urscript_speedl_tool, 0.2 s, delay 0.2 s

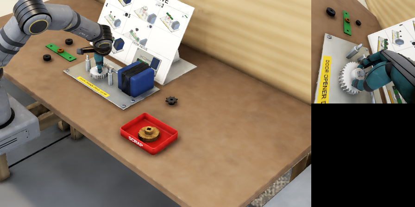R -182 1009 1621, -2 100 0, -8 -1 100, 24, tips 13 20 105, 21 58 106, 5 57 105. Base. Camera 1058, 1 58 81, 100 -2 0

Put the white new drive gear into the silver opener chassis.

speedl(in_tool([0.004, 0.001, -0.122, 0.00, 0.00, 0.00]), a=5)
rq_move(148)
set_thumb([0.000, 0.005, 0.000])
set_index([0.000, -0.004, 0.000])
set_middle([0.000, 0.001, 0.000])
set_base([0.000, 0.000, 0.00])
